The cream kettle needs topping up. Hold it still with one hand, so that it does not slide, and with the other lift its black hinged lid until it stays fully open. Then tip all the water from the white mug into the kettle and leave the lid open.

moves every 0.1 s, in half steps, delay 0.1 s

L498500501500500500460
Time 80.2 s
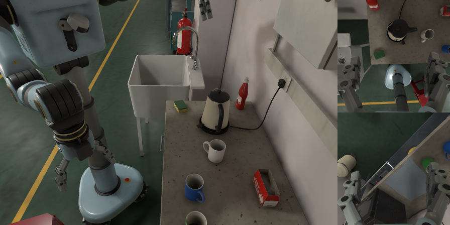C539 R448615333500600499573501569104e397586388 L544569510532595495492498400104e497538583

L502506499499496498460
L508516498497488499460
R498498501 L516528496495478498460e506526495
L523538497491468496465e512536489
L527546495488464495500e505518493
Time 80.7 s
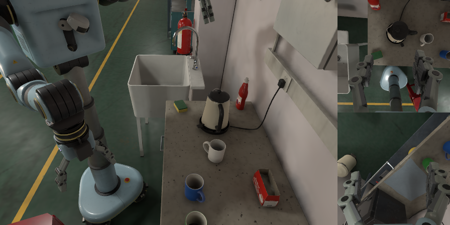C539 R448615333500600499573501569104e397585388 L546573509533594496502495400063e498541582

L529548494487462493500e501496497
L527546495487462493500e504510495
L527544495486462491500e506526495
L524548494485462492500e507544492
L524550494485464492500e507560487
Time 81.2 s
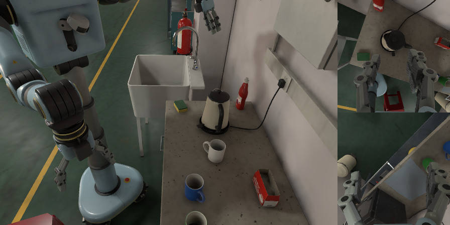C539 R448615333500600499573500569104e397586388 L553585508540592498534484407049e499546581

L522550491483464493500e504572487
L521550489482466491500
L519550488482466491500
L516550487481466489500
L514550484478466491500
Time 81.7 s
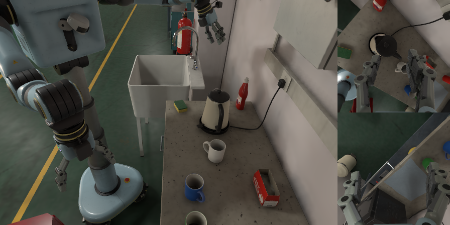C539 R448615333500600499573501569104e397585388 L559598506546589498558468425049e499561578

L511552483478468491500
L510552479476468492500
L507552478476470492500
L503550476474470493500
L502550474474470493500
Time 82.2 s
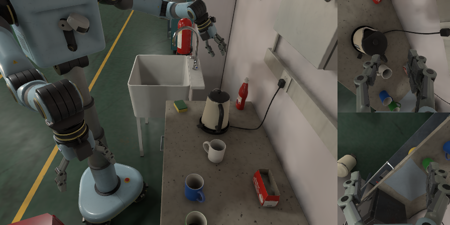C539 R448615333500600499573501569104e397586388 L562611501553584494573451452049e497577574

L500550473472470494500
L500548473471472492500
L497546472471474492500
L495544473472474494500
L493542472470474495500
